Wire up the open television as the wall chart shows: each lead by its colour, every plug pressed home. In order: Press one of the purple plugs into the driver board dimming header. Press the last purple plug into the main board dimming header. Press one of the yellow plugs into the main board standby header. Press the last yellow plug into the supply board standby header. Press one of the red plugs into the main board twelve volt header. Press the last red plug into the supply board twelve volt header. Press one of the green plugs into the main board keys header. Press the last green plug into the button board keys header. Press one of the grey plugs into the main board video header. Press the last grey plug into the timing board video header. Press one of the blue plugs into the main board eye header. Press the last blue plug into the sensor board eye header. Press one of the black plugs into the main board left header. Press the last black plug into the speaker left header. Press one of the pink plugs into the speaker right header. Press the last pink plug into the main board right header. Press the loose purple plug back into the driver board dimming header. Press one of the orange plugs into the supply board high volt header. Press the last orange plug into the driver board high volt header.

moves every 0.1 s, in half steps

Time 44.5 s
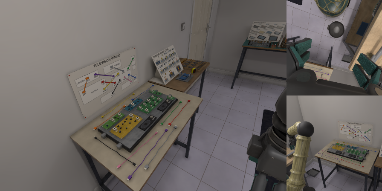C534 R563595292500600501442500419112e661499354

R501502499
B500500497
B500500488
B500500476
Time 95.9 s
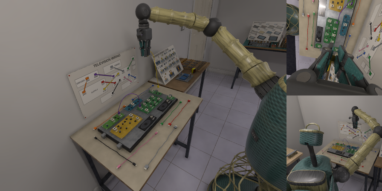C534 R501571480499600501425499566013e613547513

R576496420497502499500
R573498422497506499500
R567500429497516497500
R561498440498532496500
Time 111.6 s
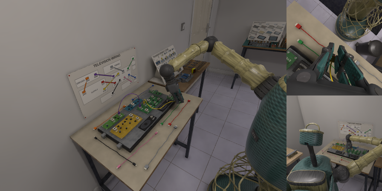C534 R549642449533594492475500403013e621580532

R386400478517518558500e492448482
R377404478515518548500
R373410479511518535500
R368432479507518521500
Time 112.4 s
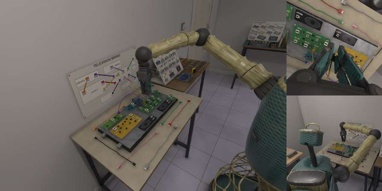C534 R494618440501600499450500413013e595561511

R380538481501518502500
R401560483501514502500
R427580488502512504500
R456594495502508504500
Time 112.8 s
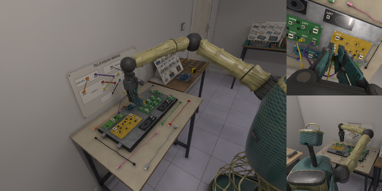C534 R474631437501600500441500419013e579565499

R479600498501504502507
R493594499
R499580498
R502556499
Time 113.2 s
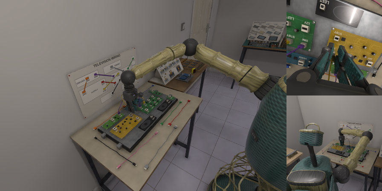C534 R472648437500600500440500420013e574573499

R502532499
R504514500
hold
R500500500
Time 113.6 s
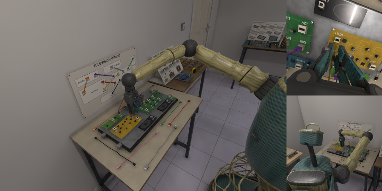C534 R473653437500600500440500420013e574575499

hold
hold
hold
R509510492
R520520485
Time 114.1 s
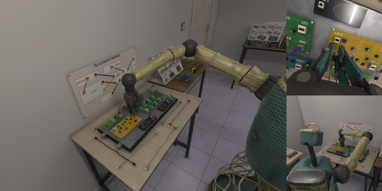C534 R473654436500600500440500420013e574575499

R523522483
R521520484
R517516488
R509510491e500510504
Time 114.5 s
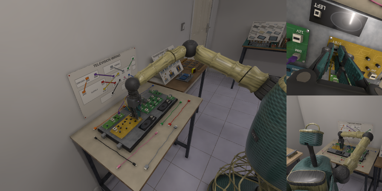C534 R478658433500600500440500420013e575576500

R508500494
R510494493
R509492491
R510492489
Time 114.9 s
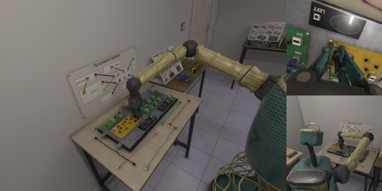C534 R479658432499600500440500420014e576576501

R509494491
R508496492499500498500
R504498494
hold
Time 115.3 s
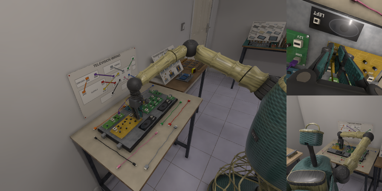C534 R481657431500600500440500420014e576576501

R503500497
R503500497
hold
R502500499
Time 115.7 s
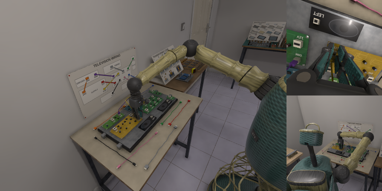C534 R481657431500600500440500420013e576576501

R503500497
R505500496500500500490
R505492496
R503482497499500498500
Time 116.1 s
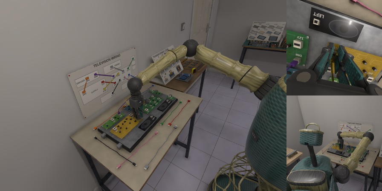C534 R481657431500600500440500420013e576575501

R506480493
R509490492
R510500493
R507504495
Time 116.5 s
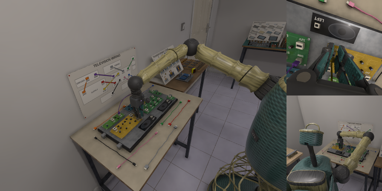C534 R483654429500600500440500420013e577574502

hold
hold
hold
R499506498504500498500
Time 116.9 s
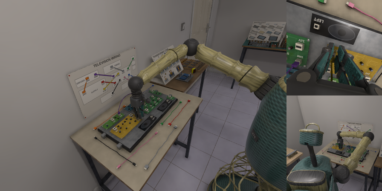C534 R483655429500600500440500420013e577574502

R499514498505500498500
R500520500498500501500
R503520501492500506500
R503520503
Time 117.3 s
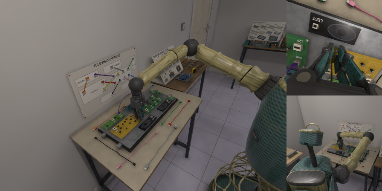C534 R483657429498600499440498420013e577575502

R499520498500500496500
R498514496504500494500
R500512500
hold
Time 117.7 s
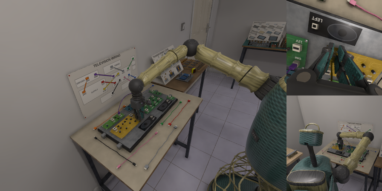C534 R483658429499600501440500420013e576575501

hold
R500504500
R500498500
R500496500
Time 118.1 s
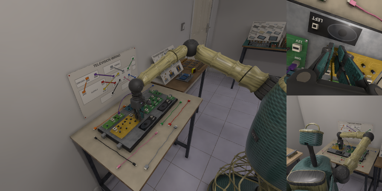C534 R483658429500600500440500420013e576575502

hold
hold
R500498500500500500510
hold
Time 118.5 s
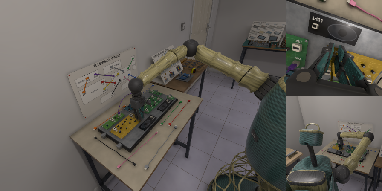C534 R483658429500600499440500420018e576575502

hold
hold
R501490497
R503476497
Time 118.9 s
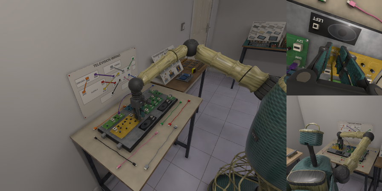C534 R483656429500600499440500420023e576575502

R508450492
R514420487
R516396486500504500500
R513388490502508499500
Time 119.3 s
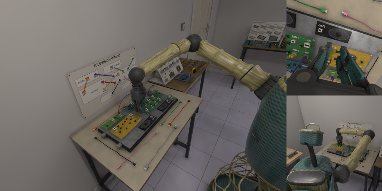C534 R486638427500600499439499421023e580568501

R514394492502522499517
R521404488500542500500
R533426485500562500500
R546456484499578498500
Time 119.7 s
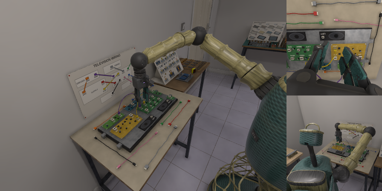C534 R492619424499600500414499449040e585556500

R554482483499588498500
R555494487502590499500
R559504489502590499500
R560514491499592498500
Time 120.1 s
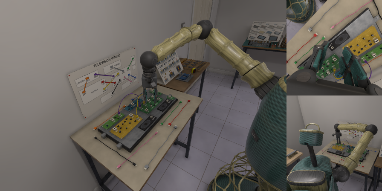C534 R505619422499600500401499515040e593547501

R562530497494584501500
R565550500485570506500
R571568502473550514500e576520563
R576582499462526523500e601508565
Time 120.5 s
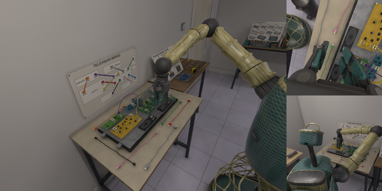C534 R519632422490599487418499558040e606547510

R574588500456510530500e612506560
R565586500455504531500e604528561
R550584504455500531500e590572574
R534576509457498532500
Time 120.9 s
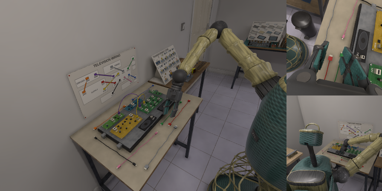C534 R531648422470587460420500560040e627554523

R524562509463500530500
R513542505474500520500
R505524502485500511500
hold
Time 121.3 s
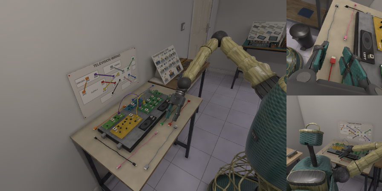C534 R534658424458571444420500560040e638572534

hold
hold
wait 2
R499500498
R498500496
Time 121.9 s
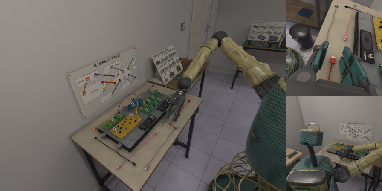C534 R534658424458571443420500560040e638572534

hold
R499500498
hold
hold
R494516501500498500491
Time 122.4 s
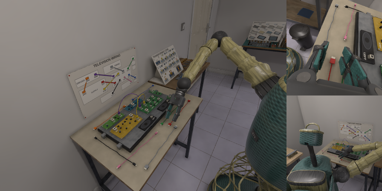C534 R534659424458571443420500560040e638572534

R490532502
R490542502
R496540502
R500530500
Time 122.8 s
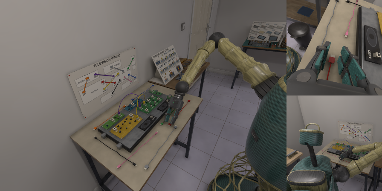C534 R532667424458571443420500559031e633574534

R500522500
hold
R502504499
hold
